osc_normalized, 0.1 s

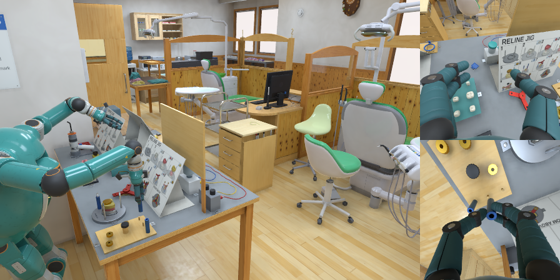R 552 -306 133, 2 -1 -100, 9 100 -1, 6, tips 0 -12 145, 12 10 146, -12 12 146. L 485 214 313, 82 -5 -57, -3 -100 5, 73, tips 0 46 145, 12 -45 147, -12 -44 147. Base. Camera 549 -1422 801, 26 90 -35, 96 -28 -1

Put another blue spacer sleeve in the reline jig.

[-0.059, 0.119, 0.061, 0.016, -0.007, 0.086, 1.00, 0.000, 0.011, 0.000, 0.000, 0.000, 0.000, 0.000, 0.000, 0.000, 0.000, 0.000, 0.000, 0.000, 0.000, 0.000, -0.17, 0.000, 0.000, 0.000, 0.000, 0.000, 0.000, 0.000, 0.000, 0.000, 0.000, 0.000, 0.000]
